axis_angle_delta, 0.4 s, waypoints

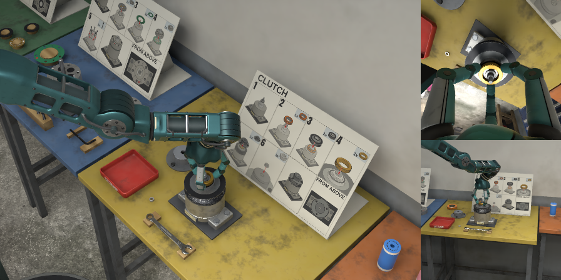R 570 44 965, 0 0 -100, 64 -77 0, 44, tips 0 -30 153, 26 15 152, -26 15 152. Camera 443 -976 2177, 10 69 -72, 99 -14 0

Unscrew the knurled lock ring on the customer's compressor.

position: 0.0 -0.1 0.0; rotation: 0.00 -0.01 -1.00 43.5; gripper: 4.8; thumb: 0.0 -0.3 0.0; index: 0.2 0.1 0.0; middle: -0.1 0.1 0.0
